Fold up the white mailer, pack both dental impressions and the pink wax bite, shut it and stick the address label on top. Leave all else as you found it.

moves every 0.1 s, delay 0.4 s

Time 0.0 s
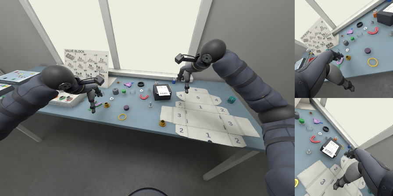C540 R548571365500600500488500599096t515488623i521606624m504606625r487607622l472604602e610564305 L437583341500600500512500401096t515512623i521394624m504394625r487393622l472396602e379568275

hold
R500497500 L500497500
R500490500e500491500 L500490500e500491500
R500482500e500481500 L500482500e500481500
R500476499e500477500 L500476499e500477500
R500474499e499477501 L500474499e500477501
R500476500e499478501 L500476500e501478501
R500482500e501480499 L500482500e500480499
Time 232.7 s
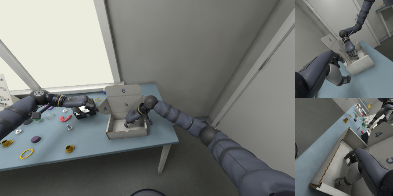C540 R479633341500600508401501490054t514501624i512597625m506544574r490540566l478539559e571602309 L425602341543590509412544482031t515485624i515421625m506456575r490459566l479460559e371574259

R500512501t503522499i503483502 L500502491501499504500
R500510501t503522499i503480502 L502503471504498511500
R502507501500500499500t503521498i503477501 L506504458505498515500
R502505501i502476500 L512504458505498516500
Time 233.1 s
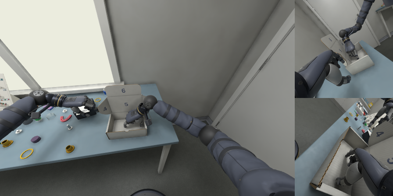C540 R479633341501600508400502490053t514504624i513599624m506544574r490540566l478539559e571602309 L424602341543590509412544482031t515485624i515421625m506456575r490459566l479460559e370574259

R504493502500500499500t501504500i503477499 L525505473504498515500
R506474502t498491502i502482499 L541505492502500513500e502498512
R508456500501500499500t498487502i500497500 L553506506500502511500e510508538
R511451497502500499500i499507501 L556506510499502511500
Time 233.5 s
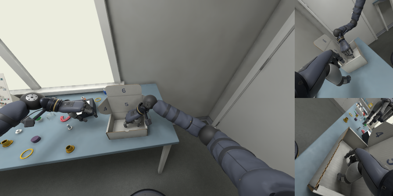C540 R479632341500600508401501490025t516526623i514588625m506544574r490540566l478539559e571602309 L426604328528595515407530481031t515485624i515421625m506456575r490459566l479460559e366567244

R519457498502501501500i499510501 L553509510500501511500
R531469501501501504500t500498500 L549512510501501510500
R542482505500501507500i499503500 L538523510501501507500
R548491507499501510500 L522538510502500505500
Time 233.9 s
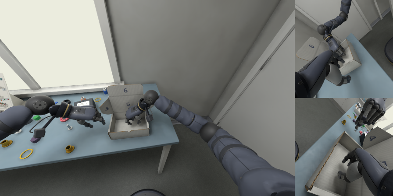C540 R481622341501600508401502490021t515520624i517569624m506544574r490540566l478539559e572598311 L440606324511598518403514482031t515485624i515421625m506456575r490459566l479460559e367567249

R550494508499501511500 L509548509503500503500
R551494508499501511500 L503547507503500502500e507516502
R548494511499501511500 L502540505503500501500
R543495515498501511500 L501531502
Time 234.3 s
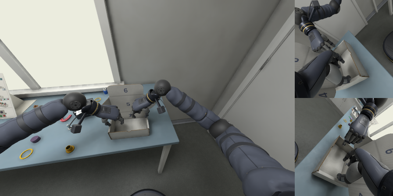C540 R493608341496599511400497491031t515515624i515578625m506544574r490540566l478539559e583594310 L460612329497598518401500484031t515485624i515421625m506456575r490459566l479460559e376573269

R533496524496500511500 L500521500
R520496534495499511500
R508496544494498511500 Li501497501
R501496551493498511500 L497514501i501496501
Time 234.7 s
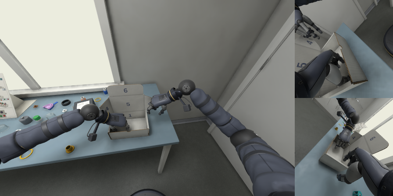C540 R515605346478597509403478493031t515515624i515578625m506544574r490540566l478539559e603595297 L463632333494597521401498483031t515485624i515422625m506456575r490459566l479460559e380581271

R498496542494498509500 Li501496502
R498498522 Li501495502
R499501507 Lt501500501
Li501494502
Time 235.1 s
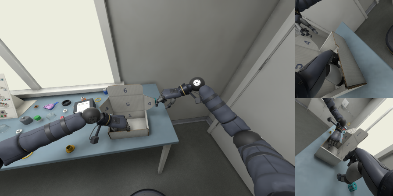C540 R522603361462592501408462494031t515515624i515578625m506544574r490540566l478539559e596595304 L463633334495597523401499483030t514485624i514424624m506456575r490459566l479460559e380581272

Li501493501
hold
R497502501t500504500i500496500 Li501492501
R488502493t500508499i501493499m500500499r500500499 Lt501501500i501492501
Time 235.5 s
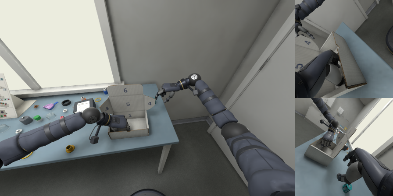C540 R522601369456590497410456494031t515515624i515579625m506544574r490540566l478539559e592593307 L463632334496597524401500483030t515485624i515424625m506456575r490459566l479460559e380581271

R479503484t500503500i500497500m500500501r500499500 Li501491501
R484505472t501508499i501492499m500500499r500500499 Li502490501
R493506464t500498501i500501501m500500501r500500501
R491506464t500498500 Lt501502500
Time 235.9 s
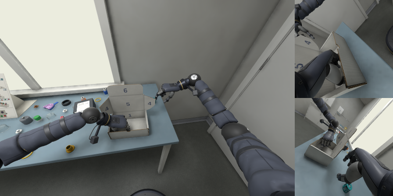C540 R521601368456590497410456494028t515517624i515577625m506544574r490540566l478539559e592593307 L463632334496597524401499483030t515485625i515424625m506456575r490459566l479460559e380581272

R481505470i499504501 Li501490501
R470498484i500504500 Li501489501
R469492498 Li501488501
R495493511500500500500i500504500 Li501487501
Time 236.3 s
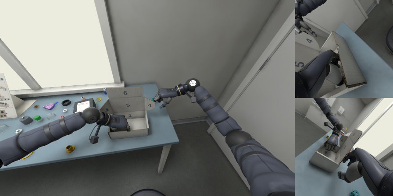C540 R515603355457590498410457495021t515522624i515572625m506543574r490540566l478539559e596599301 L463632334496597524401500483030t515484625i515423625m506456575r490459566l479460559e380581271

R525496518500500499500 Li501487500
R535486520500500496500
R526472518500500493500
R513462518500501490500i500499500 Lt501503500i501487500
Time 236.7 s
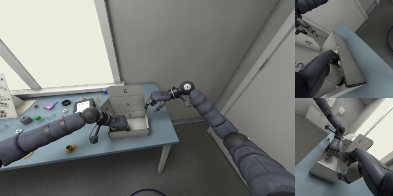C540 R505601349456590497410456494024t515519624i515574625m506544575r490540567l478539559e594601300 L463632334496597524401500483030t515484624i515423625m506456575r490459566l479460559e380581271

R502460517500501488500 Lt500503500
R491463518500502486500i500498500 Li500486501
R482468518499503485500
R473471518499504484500
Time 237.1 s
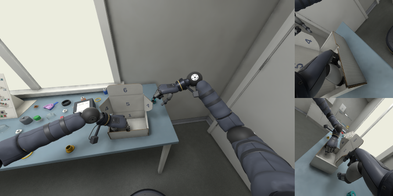C540 R517591357465594498407465495026t515519624i515577625m506544575r490540567l478539559e596591306 L463632334496597524401500483030t515484624i515423625m506456575r490459566l479460559e380581271

R467473518500505483500
R464476517500504482500 Li501485501
R462480514500504483500 Lt501503501
R458485508500503484500e452458511
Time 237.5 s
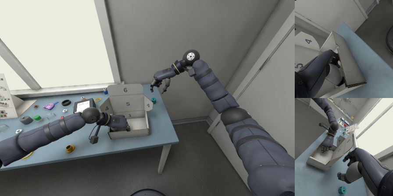C540 R513577363482598499402482498025t515519624i515575625m506544575r490540567l478539559e589579315 L463632334496597524401500483031t515485624i515423625m506456575r490459566l479460559e380581271

R454491502500503484500e453456505
R451495498500502484500e446460500 Li501484500
R452498495499502485500e441468495
R468500497499501491500
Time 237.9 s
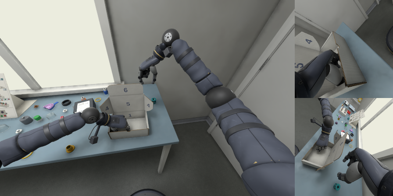C540 R496567368511599499401511504025t515519624i515575625m506544575r490540567l478539559e565556325 L463632334496597524401500483031t515486625i515422626m506456575r490459566l479460559e380581271

hold
Li501485499
Lt501503500
R500502503500500500500 Li501484499
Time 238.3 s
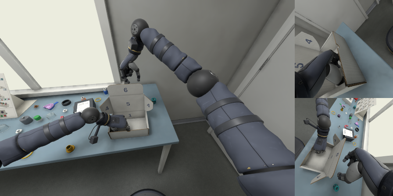C540 R480564365530595498405530507025t515519624i515575625m506544575r490540567l478539559e547544324 L463632334496597524401500483031t515485625i515422626m506456575r490459566l479460559e380581271

hold
R500503496500501500500
R503504484501501501500 Lt500497500i500499501m500500499
R506505473502503503500e531514505 Lt500493499i500507500m500500497r500500497l500500498
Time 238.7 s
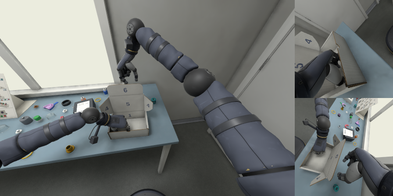C540 R479564365530595498405531507025t515519624i515575625m506544575r490540567l478539559e543543324 L462632334495597524401499483033t515486625i515420625m506456575r490459566l479460559e380581271

R506508466504505504500e540511503 Lt501491499i501509500
R506511464505505506500e542511501 Lt501490499m500500497r500500497l501500497
R505514464506505507500 Lt501494500i501506500m500500497r500500497
R505517468507505508500 Lt502498500i501503500m501500497l501499498
